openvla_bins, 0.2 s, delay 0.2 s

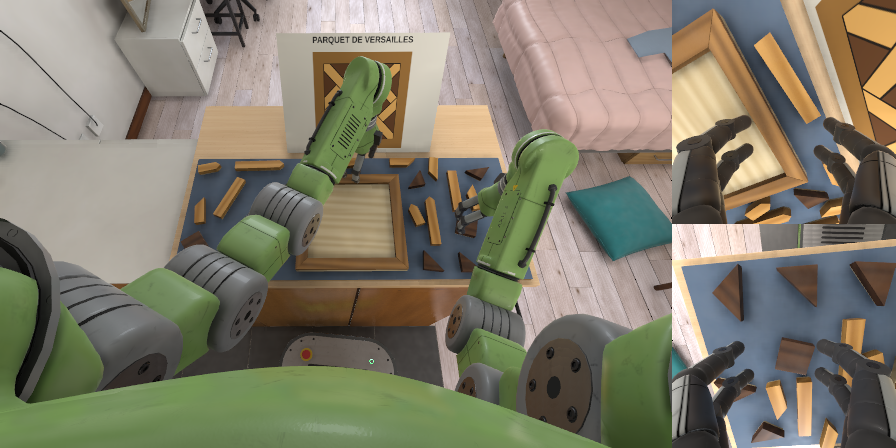R 348 0 743, 0 44 90, -100 -4 2, 80, tips 18 -52 147, 18 45 147, -18 45 147, -18 -45 147. L 58 -160 815, 0 44 90, 45 -80 39, 80, tips 18 51 147, 18 -44 147, -18 -44 147, -18 44 147. Base. Head 5 64. Camera 737, 0 -43 -90

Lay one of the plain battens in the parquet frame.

121 97 147 128 127 125 101 128 132 128 128 122 128 128 122 128 128 134 128 120 122 139 128 111 93 100 128 124 128 128 133 128 128 133 128 128 123 128 128 128 128 128 128
